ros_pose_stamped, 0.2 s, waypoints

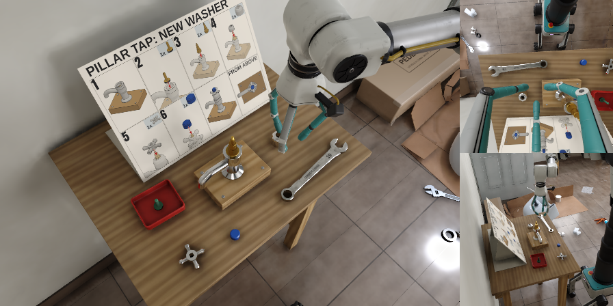R 461 -184 995, 0 0 -100, 50 86 0, 39, tips 0 -26 199, 22 13 199, -23 13 200. Base. Camera 177 175 1633, 43 -31 -85, -59 -81 0
pose: {position: {x: 0.4606, y: -0.1838, z: 0.9946}, orientation: {x: -0.261, y: -0.965, z: -0.002, w: 0.001}}
gripper: {position: 0.0395}
thumb: {thumb_x: 0.0000, thumb_y: -0.0262, thumb_z: 0.1993}
index: {index_x: 0.0225, index_y: 0.0131, index_z: 0.1993}
middle: {middle_x: -0.0227, middle_y: 0.0132, middle_z: 0.1997}
base: {forward: 0.0000, left: 0.0000, turn_left: 0.000}

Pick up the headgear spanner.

pose: {position: {x: 0.4485, y: -0.2018, z: 0.9798}, orientation: {x: -0.007, y: -1.000, z: -0.002, w: 0.002}}
gripper: {position: 0.0392}
thumb: {thumb_x: 0.0000, thumb_y: -0.0265, thumb_z: 0.1993}
index: {index_x: 0.0225, index_y: 0.0133, index_z: 0.1992}
middle: {middle_x: -0.0227, middle_y: 0.0133, middle_z: 0.1997}
base: {forward: -0.0001, left: 0.0000, turn_left: 0.000}
